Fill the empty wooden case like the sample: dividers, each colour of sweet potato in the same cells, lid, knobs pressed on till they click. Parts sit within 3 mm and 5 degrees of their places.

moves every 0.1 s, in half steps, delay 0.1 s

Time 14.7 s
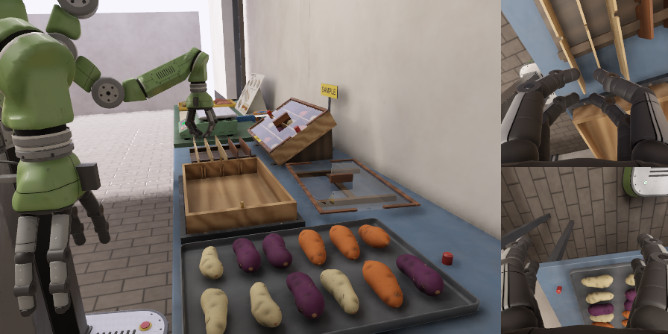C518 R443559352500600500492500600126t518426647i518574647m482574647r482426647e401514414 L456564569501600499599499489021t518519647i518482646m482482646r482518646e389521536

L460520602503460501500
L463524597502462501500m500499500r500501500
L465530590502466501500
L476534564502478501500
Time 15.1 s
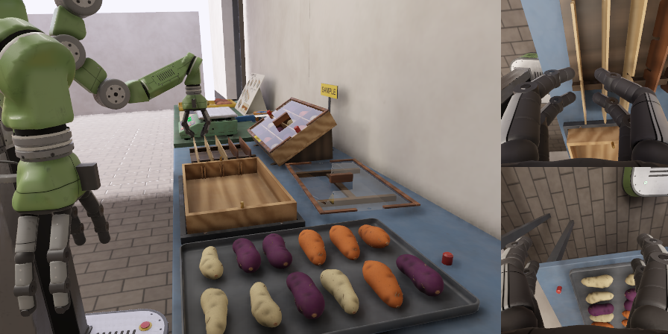C518 R443559352500600500492500600126t518426647i518574647m482574647r482426647e401514414 L448568589500600499599500516024t518520647i518480647m482480647r482520647e391523541

L485534540502490499500
L493522517
L497508505
hold
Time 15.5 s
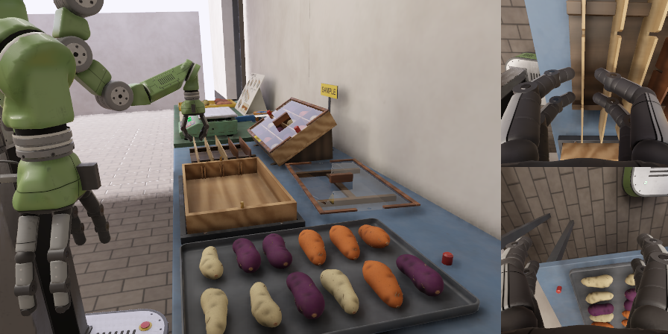C518 R443559352500600500492500600126t518426647i518574647m482574647r482426647e401514414 L446573594501600500598499520024t518520647i518480647m482480647r482520647e391524542

hold
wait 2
R498502501 L498504501
hold
hold
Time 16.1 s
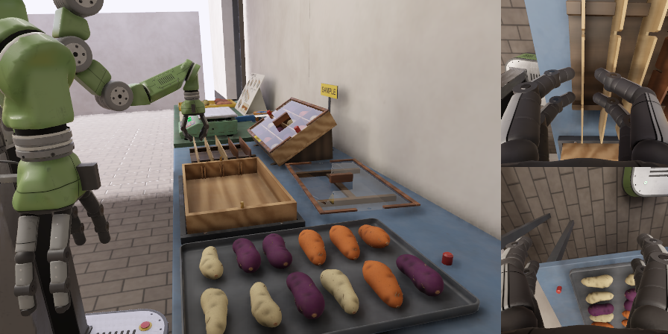C518 R443559352500600500492500600126t518426647i518574647m482574647r482426647e401514414 L446573594501600500598499520024t518520647i518480647m482480647r482520647e391524542

hold
L498518501
L496534499
L496548499
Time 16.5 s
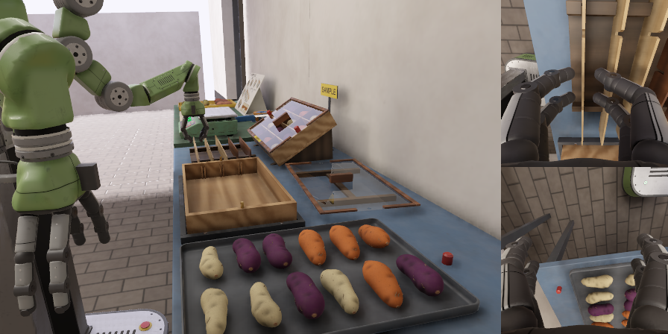C518 R443560352500600500492500600126t518426647i518574647m482574647r482426647e401514414 L446575594500600500598500520024t518520647i518480647m482480647r482520647e391525542

L496552499501498502500t500497500i500503500m500503500r500497500
L498544501t500494500i500505500m500505500r500495500
L500532500500500500500i500505500m500505500r500495500
L500518500t500494500i500505500m500505500r500495500
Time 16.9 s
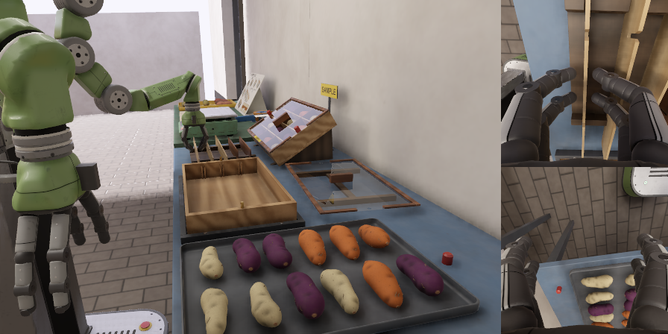C518 R443559352500600500492500600126t518426647i518574647m482574647r482426647e401514414 L446584594499600500598501521017t518516647i518483647m482483647r482517647e391527541

Lt500494500i500505500m500505500r500495500
Lt500494500i500505500m500505500r500495500
Lt500494500i500505500m500505500r500495500
Lt500495500i500505500m500506500r500494500
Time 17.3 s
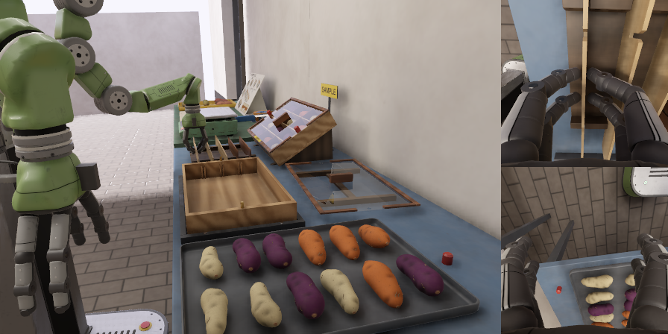C518 R443560352500600500492500600126t518426647i518574647m482574647r482426647e401514414 L446585594500600500598500520003t518508647i518489647m482489647r482511647e390528541

Lt500499500i500506500m500506500r500494500
Lt500497499i500502499m500502499r500499499
L498502501t500482490i500524487m500523487r500478487
Lt500467478i500541468m500541468r500459468
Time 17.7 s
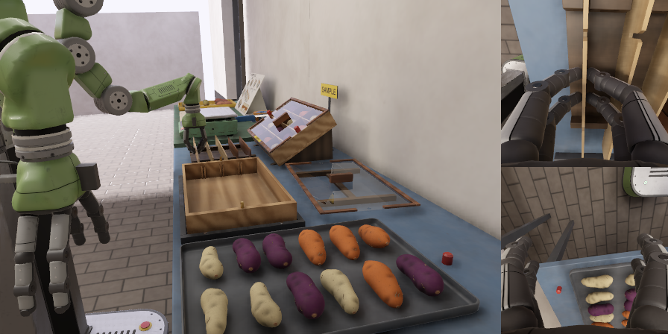C518 R443560352500600500492500600126t518426647i518574647m482574647r482426647e401514414 L446585594500600500598500520001t518507648i518491647m482491647r482508647e390528541

Lt500460467i500550452m500550452r500451453
L498498501r500452455
L498484501t500462469
L498466501r500454456
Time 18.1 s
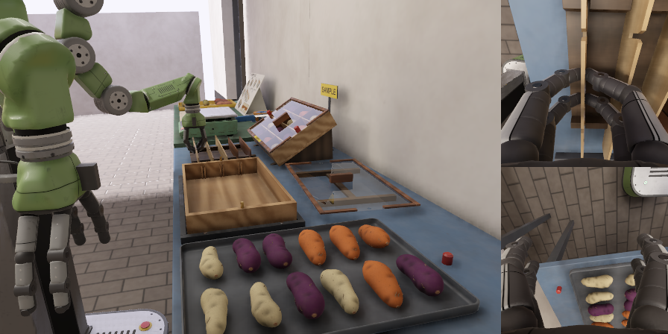C518 R443560352500600500492500600126t518426647i518574647m482574647r482426647e401514414 L446585594500600500598500520000t518505646i518492646m482493646r482505645e390528541

L500444500
L501430496
L507426483
L519438465
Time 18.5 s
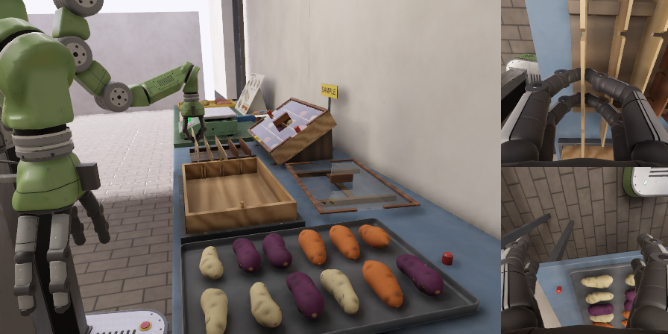C518 R443559352500600500492500600126t518426647i518574647m482574647r482426647e401514414 L446572593500600500598500520000t518505646i518492646m482493646r482505645e391525541

L534454439
L546472417499500502500
L550488403
L552496403
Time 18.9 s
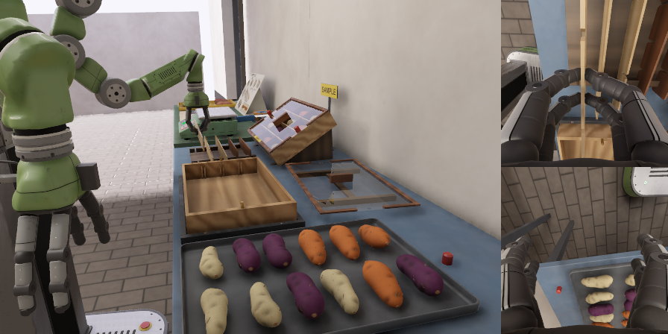C518 R443560352500600500492500600126t518426647i518574647m482574647r482426647e401514414 L455563577499600501598501521000t518505646i518492646m482493646r482505645e392522539

L551500401498500501500
L554502402
L553504400498500501500
L551502401
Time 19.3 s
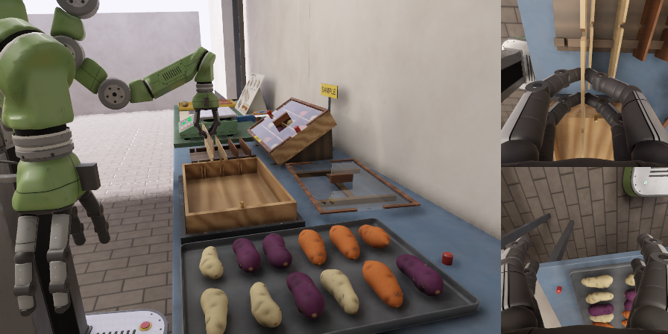C518 R443559352500600500492500600126t518426647i518574647m482574647r482426647e401514414 L466563557498600501598502521000t518505646i518492646m482493646r482505645e396522536

L551502401498500501500
L554502402498500501500
L554502402
L554500402498500501500
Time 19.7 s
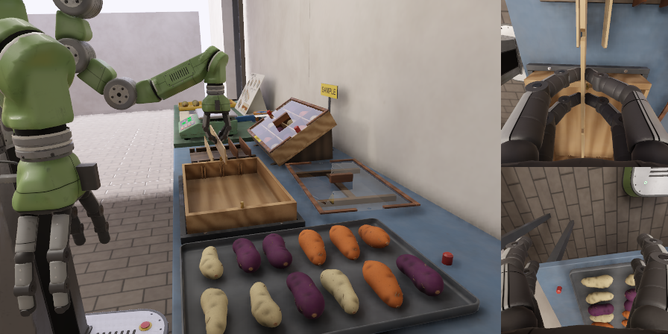C518 R443560352500600500492500600126t518426647i518574647m482574647r482426647e401514414 L476563536497600501598503521000t518505646i518492646m482493646r482505645e404522533

L553502400i500550452r500454457
L553502400498500501500
L552502403
L554500402498500501500
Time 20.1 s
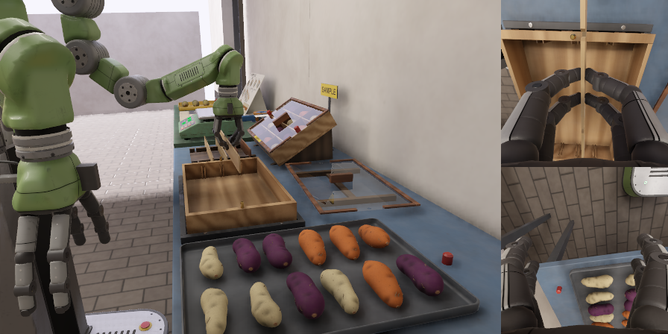C518 R443560352500600500492500600126t518426647i518574647m482574647r482426647e401514414 L486563518496600500598504520000t518505646i518492646m482493646r482505645e413521528

L554502402
R498502501 L554504402
L548512410
L541518423498500499500
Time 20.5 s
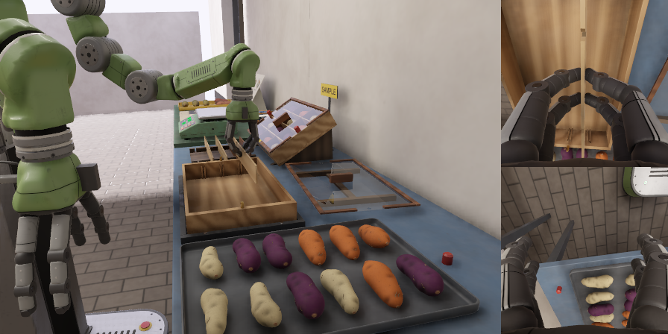C518 R443560352500600500492500600126t518426647i518574647m482574647r482426647e401514414 L497564498495600500598505520000t518505646i518492646m482493646r482505645e426516520

L525526451
L511530480
L501524498
L501510502
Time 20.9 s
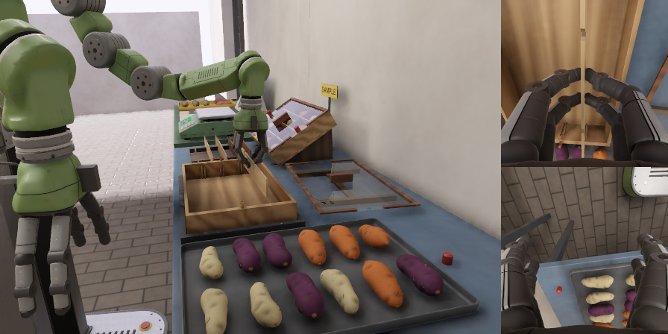C518 R443560352500600500492500600126t518426647i518574647m482574647r482426647e401514414 L501569489494600500598506520000t518505646i518492646m482493646r482505645e432514514

hold
hold
hold
L499500502498502499500
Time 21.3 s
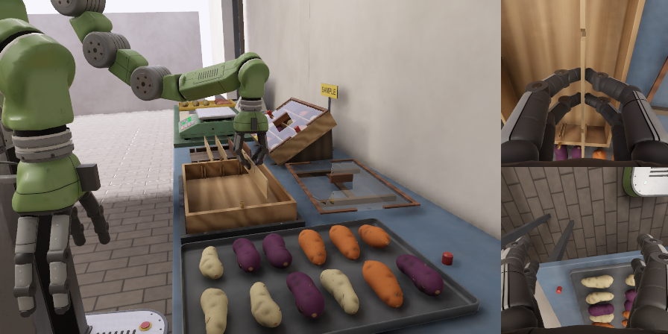C518 R443560352500600500492500600126t518426647i518574647m482574647r482426647e401514414 L501569489495600500598505520000t518505646i518492646m482493646r482505645e432514514

L499498504495502497500
L499500504495502497500
L499506503t500463470i500550451r500454458
L498512501
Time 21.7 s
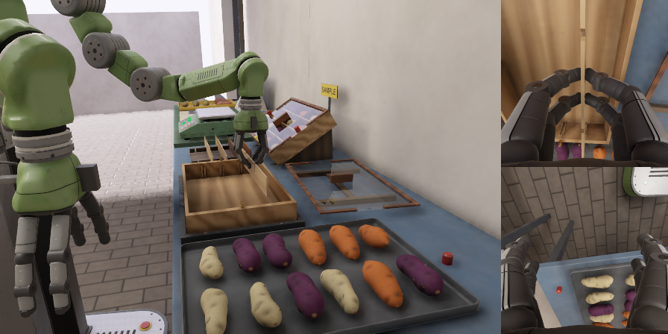C518 R443560352500600500492500600126t518426647i518574647m482574647r482426647e401514414 L502569489496600497598504519000t518505646i518492646m482493646r482505645e431514515

L498514501
L499512502
L497508505
L498504507
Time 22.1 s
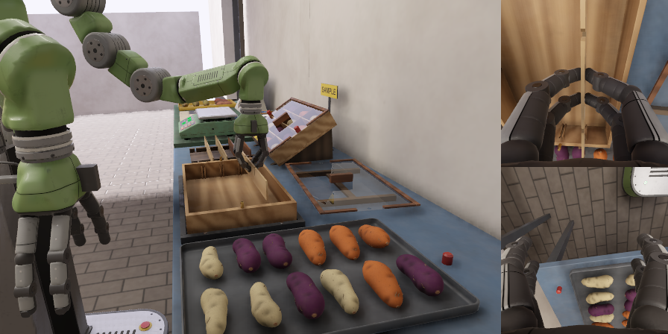C518 R443560352500600500492500600126t518426647i518574647m482574647r482426647e401514414 L502572489496600497598504519000t518505646i518492646m482493646r482505645e431515515

L497506505502500499500
L497510503504500501500
L499514503504500501500
L498512501
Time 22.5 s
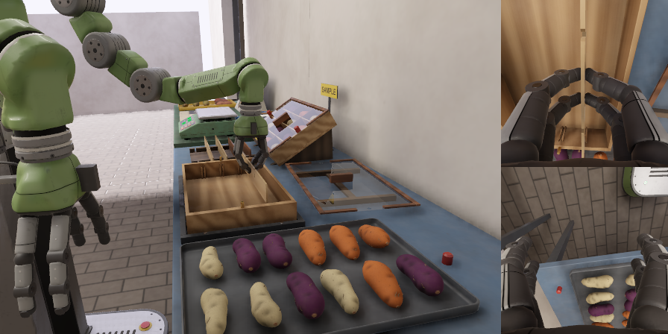C518 R443560352500600500492500600126t518426647i518574647m482574647r482426647e401514414 L502573490496600499598504519000t518505646i518492646m482493646r482505645e431515515

L498512501502500499500
L498512501
L499512503
L499514502
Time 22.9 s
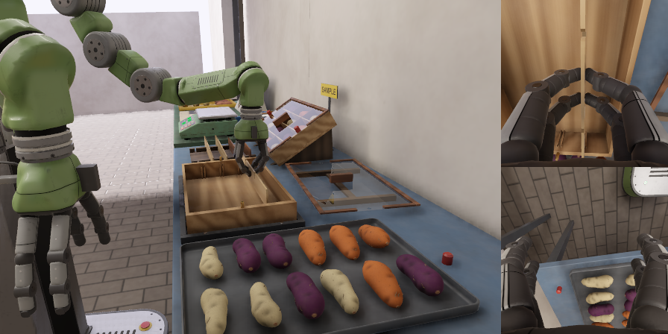C518 R443560352500600500492500600126t518426647i518574647m482574647r482426647e401514414 L502575490496600500598504519000t518505646i518492646m482493646r482505645e431515514

L499514502
L497514503
L499512503
L499514502
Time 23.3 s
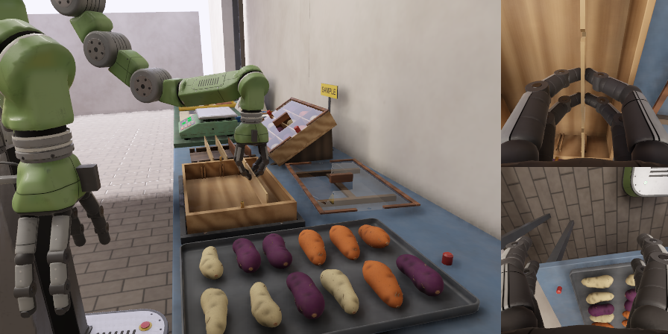C518 R443560352500600500492500600126t518426647i518574647m482574647r482426647e401514414 L502578490496600500598504519000t518505646i518492646m482493646r482505645e431515514

L497514503
L497514503
L499514503
L499514503
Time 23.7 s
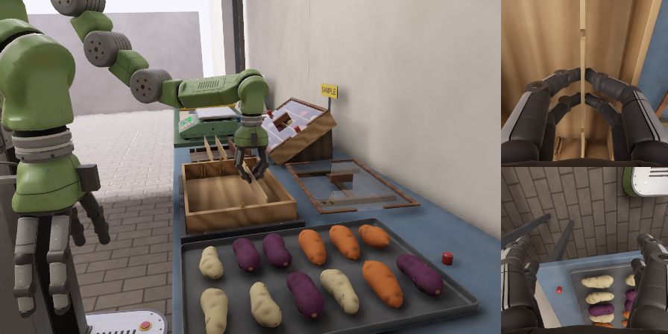C518 R443560352500600500492500600126t518426647i518574647m482574647r482426647e401514414 L502581490496600500598504519000t518505646i518492646m482493646r482505645e431516514

L499514503m500549452r500454459
L497514503
L497514503
L499514502
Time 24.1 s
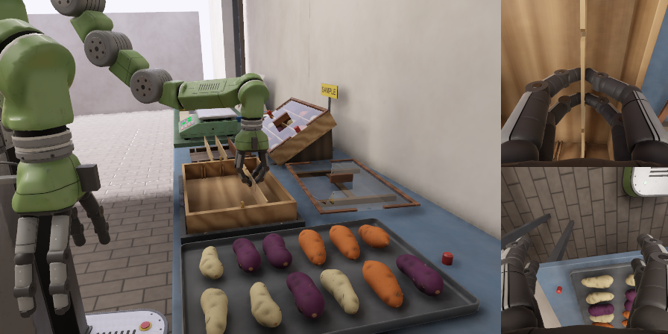C518 R443560352500600500492500600126t518426647i518574647m482574647r482426647e401514414 L502583490496600500598504519000t518505646i518492646m482493646r482505645e431516514

L499514502
L499512503
L497510503t500477486i500534477m500533478r500470481
Lt500498499i500504499m500504499r500497499
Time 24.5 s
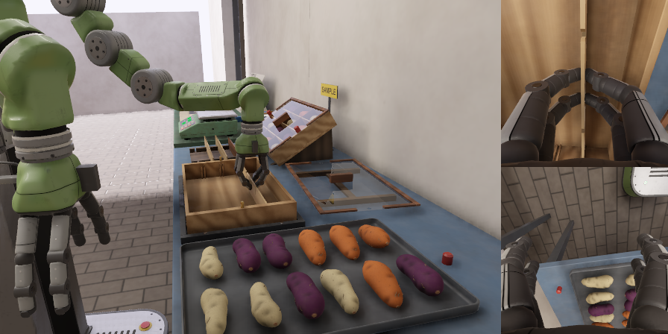C518 R443560352500600500492500600126t518426647i518574647m482574647r482426647e401514414 L502585490496600500598504519000t518505646i518492646m482493646r482505645e432516514

Lt500501500i500499500m500499500r500501500
Lt500501500i500499500m500499500r500501500
L498506501t500501499i500499499m500499499r500501499
L498504501t500502499i500499499m500499499r500501499
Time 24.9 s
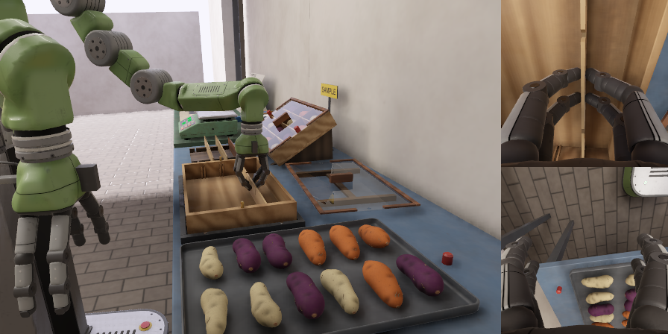C518 R443560352500600500492500600126t518426647i518574647m482574647r482426647e401514414 L502585490496600500598504519002t518507646i518490647m482490646r482508646e432516514

Lt500509500i500493500m500493500r500508500
Lt500510500i500492500m500491500r500510501
Lt500507501i500495501m500494501r500507502
Lt500502501r500503501
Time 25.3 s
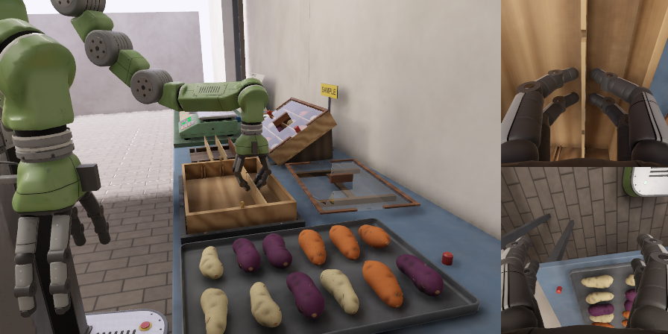C518 R443560352500600500492500600126t518426647i518574647m482574647r482426647e401514414 L502586490496600500598504519017t518516646i518483646m482484646r482516646e432516514

hold
Lm500501500
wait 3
L498486501t500502500i500498500m500498500r500502500
L499470502t500503500i500497500m500497500r500503500
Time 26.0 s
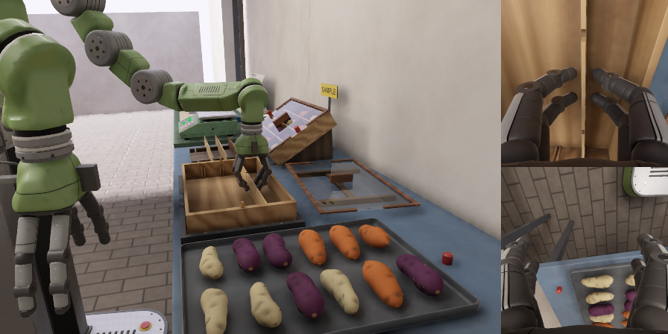C518 R443560352500600500492500600126t518426647i518574647m482574647r482426647e401514414 L502585490496600500598504519018t518517647i518483647m482483647r482517647e432516514

L495450506
L493438517
L483436541
L471444568500500500500
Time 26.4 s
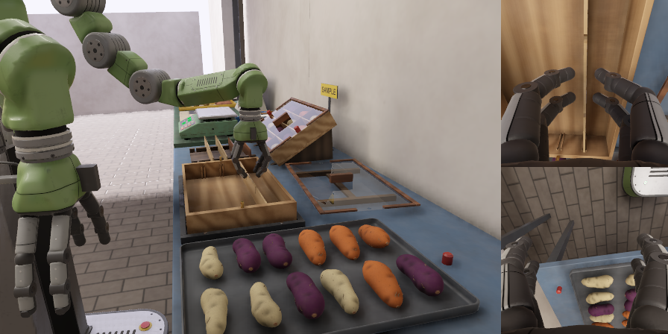C518 R443560352500600500492500600126t518426647i518574647m482574647r482426647e401514414 L500573493497600500598503519024t518520647i518480647m482480647r482520647e429516516

L461464591
L458480601
L455494606500500500500
L456500608
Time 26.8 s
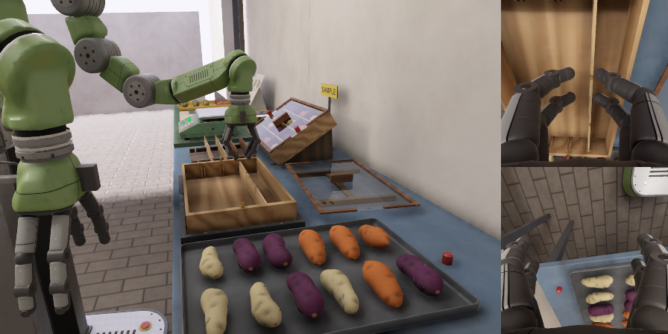C518 R443560352500600500492500600126t518426647i518574647m482574647r482426647e401514414 L493567510497600499598503519024t518520647i518480647m482480647r482520647e422520523

L456504608
L456504608
L455504606502498499500
L455504606
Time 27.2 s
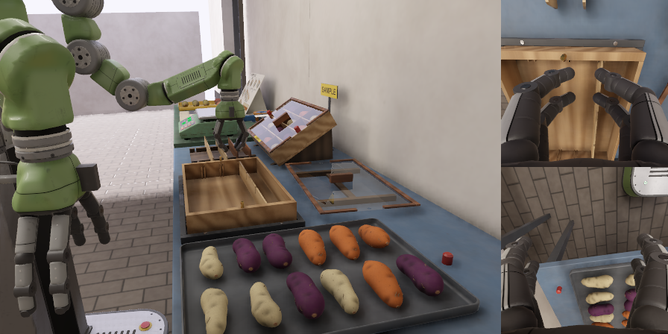C518 R443560352500600500492500600126t518426647i518574647m482574647r482426647e401514414 L485567532498600499598502519024t518520647i518480647m482480647r482520647e412523531

L455504606
L457502605
L457502605
L457502605502500499500
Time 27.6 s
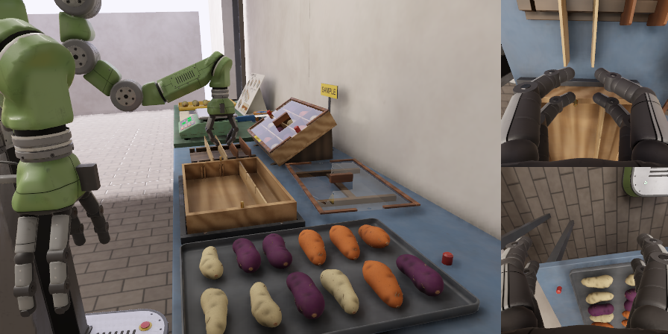C518 R443560352500600500492500600126t518426647i518574647m482574647r482426647e401514414 L476567553498600499598502520024t518520647i518480647m482480647r482520647e405524536

L455504606
L455502606
L455504606502500499500
L458506603
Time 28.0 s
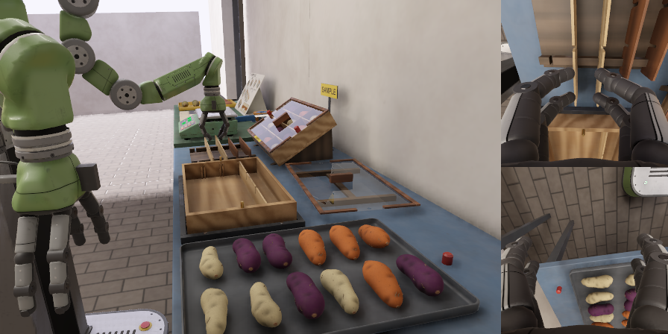C518 R443560352500600500492500600126t518426647i518574647m482574647r482426647e401514414 L466567578499600499598501520024t518520647i518480647m482480647r482520647e401523543

L459512598
L464518588
L475524562
L484526536502500499500
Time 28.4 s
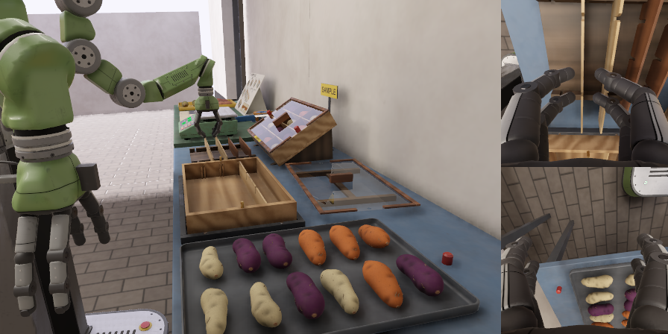C518 R443560352500600500492500600126t518426647i518574647m482574647r482426647e401514414 L459570595499600499598501520024t518520647i518480647m482480647r482520647e401523548

L492518515
hold
hold
hold
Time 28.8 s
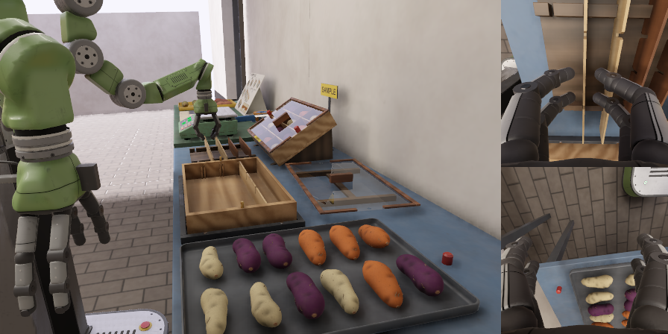C518 R443560352500600500492500600126t518426647i518574647m482574647r482426647e401514414 L458573597500600500598500520024t518520647i518480647m482480647r482520647e400524548

L499516498
L499534496
L499548496
L501552496t500496500i500503500m500503500r500497500
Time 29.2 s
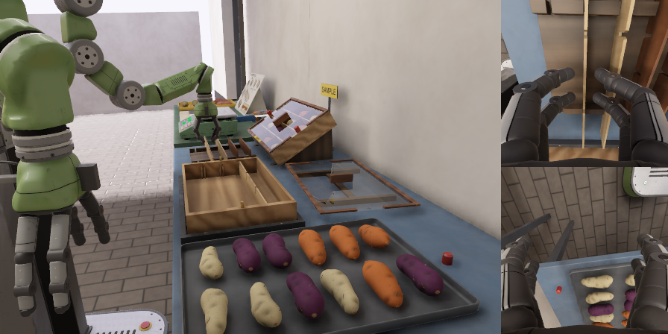C518 R443560352500600500492500600126t518426647i518574647m482574647r482426647e401514414 L458577597500600500598500520024t518520647i518480647m482480647r482520647e400525548

L499546498t500494500i500506500m500505500r500495500
L499534498t500494500m500505500r500495500
L498518501t500494500i500506500m500505500r500495500
Lt500494500i500506500m500505500r500495500
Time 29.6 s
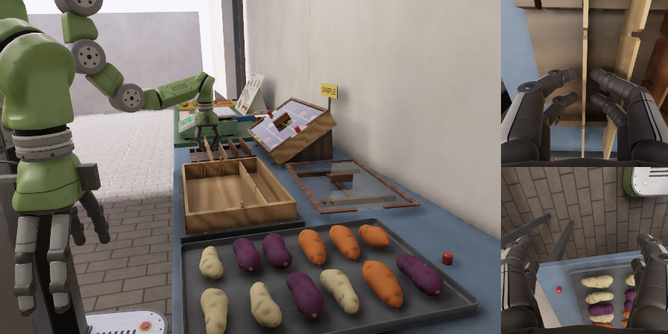C518 R443560352500600500492500600126t518426647i518574647m482574647r482426647e401514414 L458585596500600500598501520011t518513647i518486647m482485647r482515647e399527547

Lt500494500i500506500m500505500r500495500
L500500500t500494500i500506500m500505500r500495500
Lt500495500i500506500m500505500r500495500
Lt500499499i500501499m500505500r500495500
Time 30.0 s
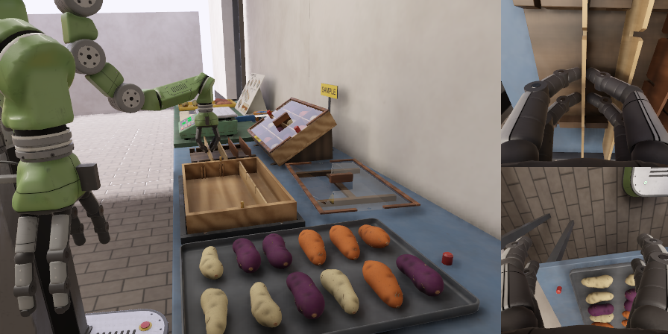C518 R443560352500600500492500600126t518426647i518574647m482574647r482426647e401514414 L458585596500600500598500520001t518507648i518490648m482490647r482509647e399527547

Lt500497498i500504498m500502499r500499499
Lt500481490i500526485m500523487r500478487
Lt500467479i500544468m500541469r500459469
Lt500460468i500552450m500550452r500451453
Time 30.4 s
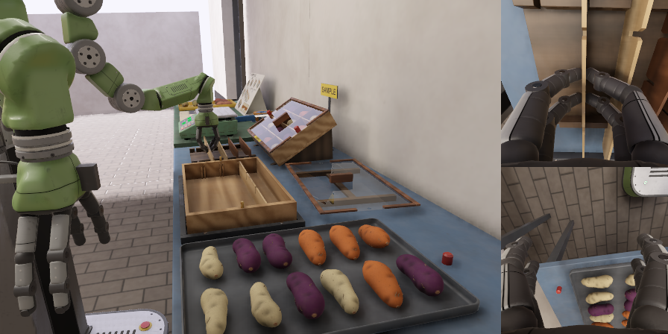C518 R443560352500600500492500600126t518426647i518574647m482574647r482426647e401514414 L458585596500600500598500520000t518506647i518492647m482492646r482507646e399527547

L498498501m500549453r500452455
L498484501500498500500r500453456
L498466501
L500442500t500462469
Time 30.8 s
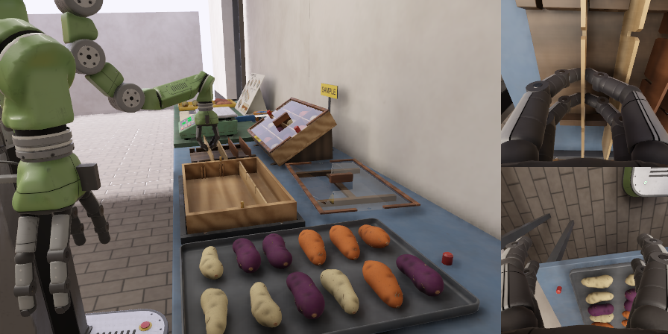C518 R443560352500600500492500600126t518426647i518574647m482574647r482426647e401514414 L458583596500600500598500520000t518505646i518492646m482493646r482505645e399527547

L501426496
L504426480
L510438457
L517456428
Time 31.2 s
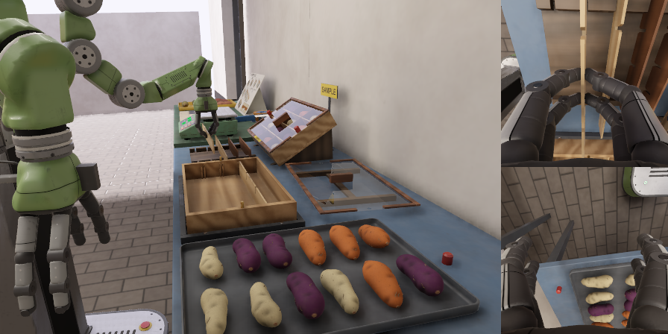C518 R443560352500600500492500600126t518426647i518574647m482574647r482426647e401514414 L459568594500600500598500521000t519505646i518492646m482493646r482505645e400523547

L525474404499500502500
L527488391
L528496387499500502500
L528502387
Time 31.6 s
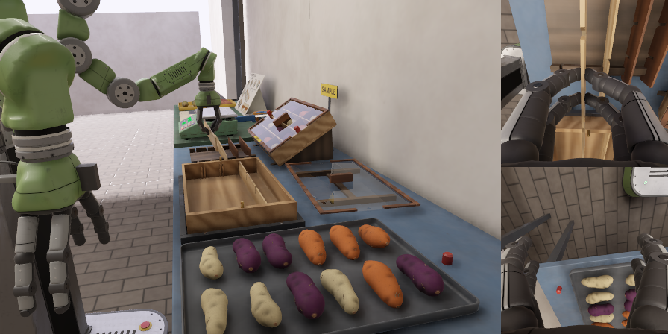C518 R443560352500600500492500600126t518426647i518574647m482574647r482426647e401514414 L465563571499600501598501521000t519505646i518492646m482493646r482505645e398522540

L529502389
L529504389499500502500
Re500502500 L529502389e512492479
Re500504500 L529502389e516490478
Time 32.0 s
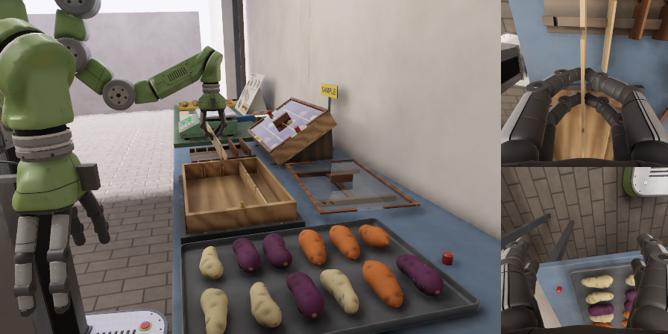C518 R443560352500600500492500600126t518426647i518574647m482574647r482426647e401514414 L470563551497600501598502521000t519505646i518492646m482493646r482505645e399523536

L528502387498500501500
L528502387
L529502389496502501500
L529502391
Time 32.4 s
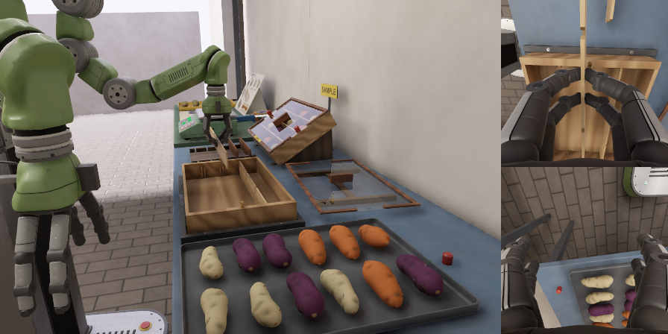C518 R443560352500600500492500600126t518426647i518574647m482574647r482426647e401514414 L476563525496600501598504520000t519505646i518492646m482493646r482505645e405521530

L529502391498500501500
L529502389
L529502389498500501500
Re497492503 L528506395
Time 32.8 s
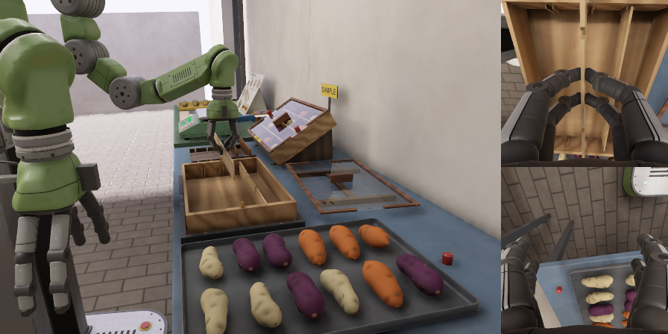C518 R443560352500600500492500600126t518426647i518574647m482574647r482426647e401514414 L482563502495600501598505520000t519505646i518492646m482493646r482505645e414520522

L525512404498500501500
L519518431
L510520459t500463470i500552450m500549453r500454458
L504516484
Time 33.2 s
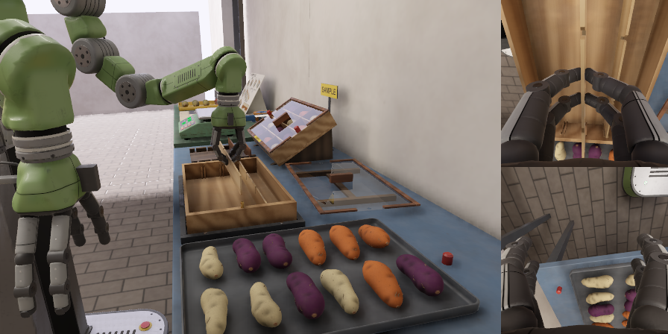C518 R443560352500600500492500600126t518426647i518574647m482574647r482426647e401513414 L486566487494600501598506520000t519505646i518492646m482493646r482505645e420519516

hold
hold
hold
hold
